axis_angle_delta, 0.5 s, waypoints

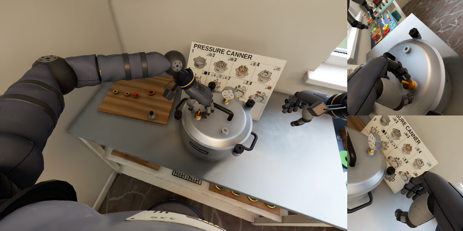R 482 -301 277, 0 0 -100, 96 27 0, 34, tips 16 22 124, 21 71 125, 4 72 125, -13 72 121, -28 74 109. L 489 -6 201, 0 0 -100, 13 99 0, 27, tips 13 -27 124, 24 -70 126, 7 -68 125, -10 -40 66, -21 -39 59. Base. Head 12 57. Camera 119 14 729, 54 11 -84, 20 -98 0

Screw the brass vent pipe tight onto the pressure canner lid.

right position: 0.0 0.0 0.1; gripper: 3.4; thumb: 0.0 0.0 0.0; index: 0.0 0.1 0.0; little: 0.0 0.0 0.0
left position: -0.5 -0.3 0.0; rotation: -0.23 -0.04 0.97 0.4; gripper: 2.9; thumb: 0.2 0.2 0.0; index: 0.0 0.0 -0.1; middle: -0.1 0.1 0.0; ring: 0.0 0.0 0.0; little: 0.0 0.0 0.0
base: 0.0 0.0 0.0
